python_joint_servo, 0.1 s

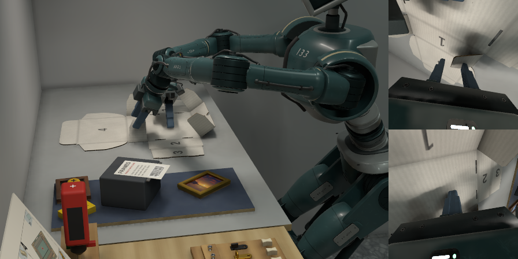R joints 81 37 -81 91 -75 71 -138, 491 -69 816, -6 51 -86, -12 85 51, 0. L joints 104 17 -107 83 85 -52 83, 591 -15 857, 45 -29 -84, -11 92 -37, 40. Torso joints 244. Base. Camera 483 1682 1505, -3 -93 -38, -100 4 -1
right.servo_j([1.412, 0.651, -1.421, 1.583, -1.314, 1.244, -2.412])
right.gripper.move(0.000)
left.servo_j([1.810, 0.289, -1.871, 1.448, 1.476, -0.906, 1.454])
left.gripper.move(0.040)
torso.move(0.244)
base.move(0.000, 0.000, 0.000)

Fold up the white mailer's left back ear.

right.servo_j([1.402, 0.642, -1.431, 1.572, -1.320, 1.241, -2.420])
left.servo_j([1.752, 0.320, -1.858, 1.466, 1.431, -0.793, 1.491])
torso.move(0.242)
